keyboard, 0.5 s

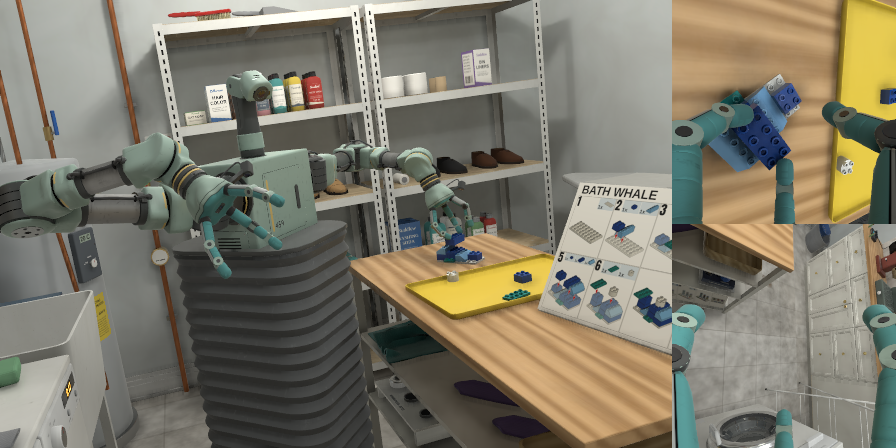R -156 195 964, 69 62 -37, -18 -34 -92, 142, tips 0 -82 147, 71 41 147, -71 41 147. L 316 405 1740, 37 88 -31, 67 -48 -56, 67, tips 0 46 147, 35 -19 146, -34 -19 146. Base. Camera 501, -3 19 98, 99 13 0

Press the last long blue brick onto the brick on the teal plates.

L> a3 f17 w2 x15
